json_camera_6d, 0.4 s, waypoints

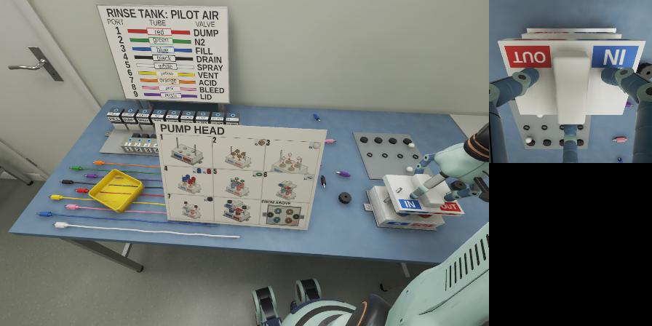R 488 66 547, 0 60 80, -83 -44 34, 82, tips 0 -49 147, 42 24 147, -42 24 147. Base. Head -10 53. Camera 610, 0 -60 -80
{"arm": {"position": [0.488, 0.066, 0.547], "rotation": [-0.557, 0.666, -0.496, -0.830, -0.444, 0.336], "gripper": 0.082, "thumb": [0.000, -0.049, 0.147], "index": [0.042, 0.024, 0.147], "middle": [-0.042, 0.024, 0.147]}, "base": [0.000, 0.000, 0.000], "head": [-0.176, 0.926]}

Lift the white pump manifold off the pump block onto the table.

{"arm": {"position": [0.488, 0.065, 0.546], "rotation": [-0.549, 0.672, -0.498, -0.836, -0.443, 0.324], "gripper": 0.071, "thumb": [0.000, -0.041, 0.147], "index": [0.035, 0.020, 0.147], "middle": [-0.041, 0.025, 0.147]}, "base": [-0.001, -0.001, 0.000], "head": [-0.176, 0.926]}
